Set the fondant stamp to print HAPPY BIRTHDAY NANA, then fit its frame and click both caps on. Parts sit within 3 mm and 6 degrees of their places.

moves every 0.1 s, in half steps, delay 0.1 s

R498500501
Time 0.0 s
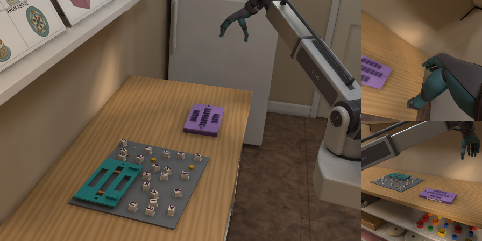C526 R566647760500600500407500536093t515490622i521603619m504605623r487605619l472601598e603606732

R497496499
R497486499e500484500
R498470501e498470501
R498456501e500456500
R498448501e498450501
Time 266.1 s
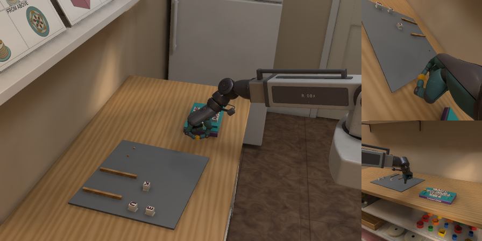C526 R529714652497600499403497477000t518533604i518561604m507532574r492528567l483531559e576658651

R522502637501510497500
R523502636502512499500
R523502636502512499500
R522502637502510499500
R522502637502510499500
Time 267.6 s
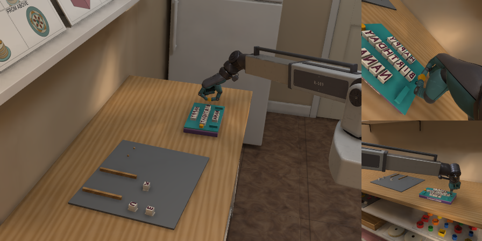C526 R544719743498600499400498501000t518533604i518561604m507532573r492529567l483531559e585665725

hold
hold
R497500499
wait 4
R497500499
hold
hold
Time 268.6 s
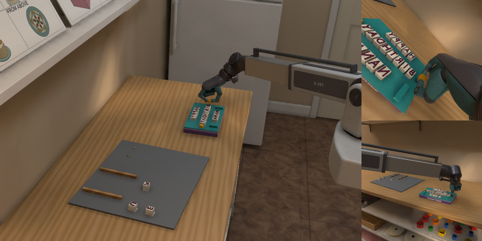C526 R544721743498600500400498501000t518533604i518561604m507532573r492529567l483531559e585666725

hold
R500502500
R501506502
R501510502
R500512500
R500512500
R500510500
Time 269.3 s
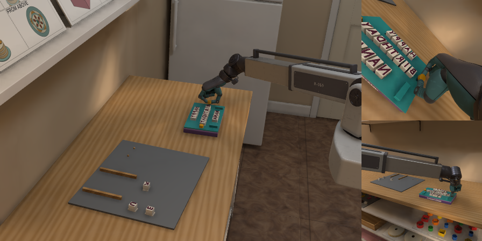C526 R544723743498600500400498501000t518533604i518561604m507532573r492529567l483531559e585668725

R500508500
R500508500
R498506501
hold
hold
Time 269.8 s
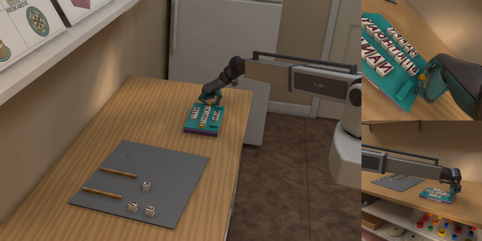C526 R545725743498600500400498501000t518533604i518561604m507532573r492529567l483531559e585669726

Rt499501499
Ri500498499r500500499
Rt500500499i500501500r500500501
Rt500499500r499500500
Rr500500499
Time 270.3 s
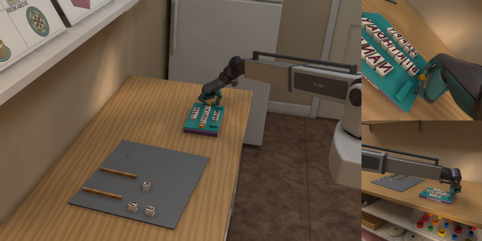C526 R545725743498600500400498501000t518533604i518562605m507532573r492529567l483531559e585669726

Rt500498500i500501500r500500499
Rt500497500i499502500
Rt500493501i499507501m500501503r500500502l500500502
Rt500495500r499501506l500499505
Rt500498499i500504500m499502510r499501506l500501508
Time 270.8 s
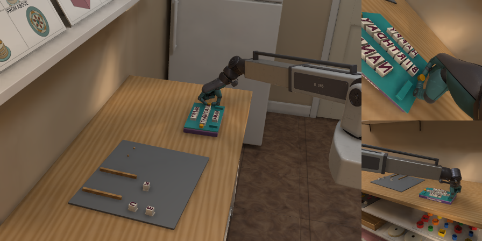C526 R545725743498600500400498501008t518527605i518567605m507533574r492529568l483530560e585669726

Rt499501499m499503510r499502506
R499496498r500502504l500501504
R499490498m500501503r500501503
R502486499m500501503l500501502
R504484501l500501502
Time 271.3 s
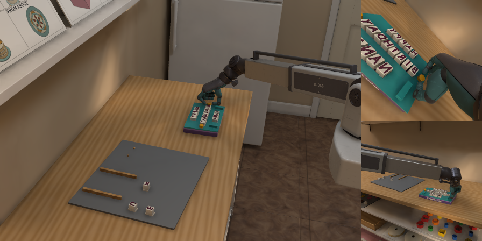C526 R545723743498600500400498501011t517527604i518569605m506535585r491531577l483531567e585668725

R513486502r500500501l500501502
R520490503l500501502
R520494503l500501502
R515498501
R507504502l500500501
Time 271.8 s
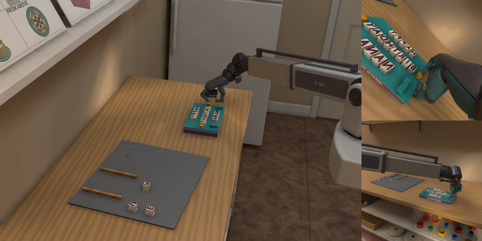C526 R549721744498600500400498502011t517527604i518569605m506536587r491531578l482532570e589666726

R503508501
R500510500
R497510499
R497510499
R500512500
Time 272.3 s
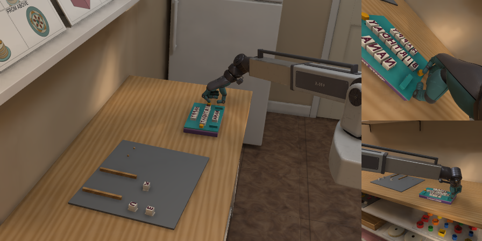C526 R550722744498600500400498501010t517527604i518569604m506536587r491531579l482532570e590667726

R500514500i499500501
R500518500i499500502
R500520500
R500522500i499501503
R502526499i499501504
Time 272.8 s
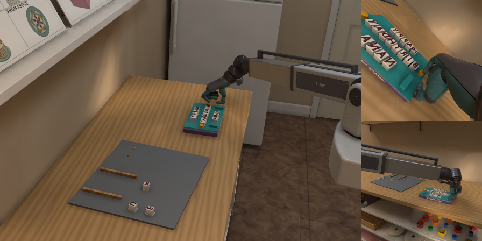C526 R549723744497600500400497502010t517527604i518568603m506536587r491531579l482532570e590668726

R502528499
R502528499i498503506
hold
Ri498504507
Ri498505508
Rt500498500i497508508
R504516501t500494501i497513508
R504502501t499492503i496519508
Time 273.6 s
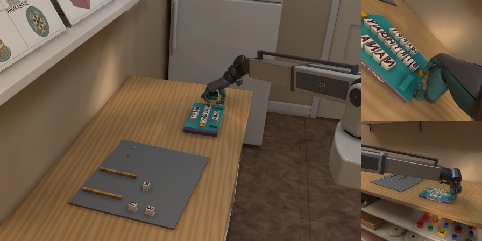C526 R549723744496600500400496502010t517526604i518567603m506536587r491531579l482532570e590668726

R502482499501500496500t498489503i495524508
R498462501t498489507i495527509
R500442500i499511505
R504432499i501497502
R506432498t500498502i502492500
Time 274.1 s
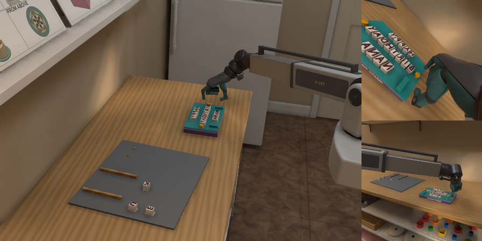C526 R550713744498600500400498502038t515511611i514593614m506536587r491531579l482532570e590658725

R510434498i501494499
R516436496
R521436494i500498500
R533438492i500499500
R545444490
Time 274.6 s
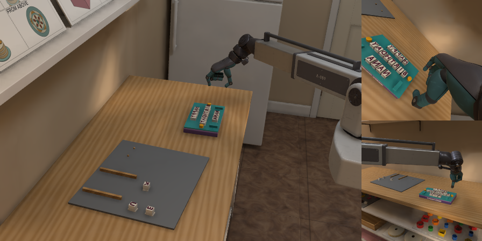C526 R554696743498600500400498502035t515510613i515585614m506536587r491531579l482532570e595643724

R563456486
R581470482
R586484480
R585496482
R575502484
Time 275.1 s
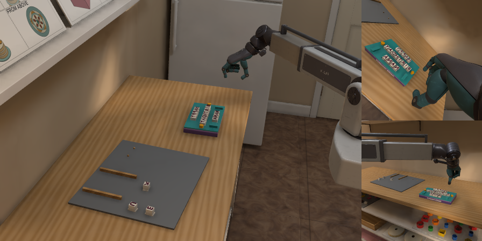C526 R572687739497600500400497502035t515510613i515585614m506536587r491531579l482532570e610636719

R563502486
R549502489
R538500493
R520500497
hold
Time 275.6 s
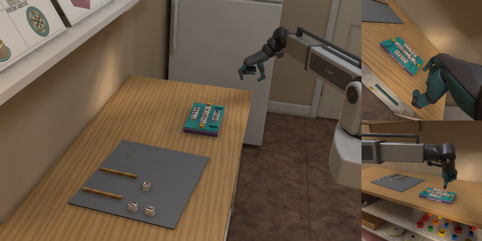C526 R588687736497600500400497502035t515510613i515585614m506536587r491531579l482532570e624636715

hold
R497500499
hold
hold
hold
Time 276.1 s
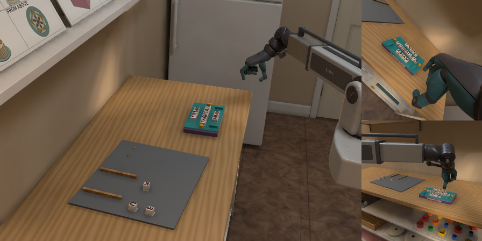C526 R589687736498600500400498502035t515510613i515585614m506536587r491531579l482532570e625636715

hold
hold
hold
hold
hold
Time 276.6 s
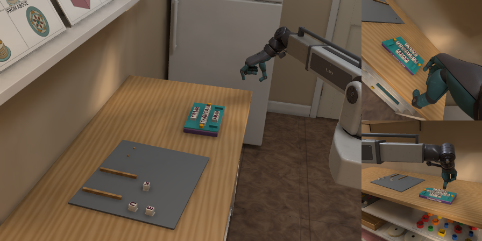C526 R589687736498600500400498502035t515510613i515585614m506536587r491531579l482532570e624636715

done
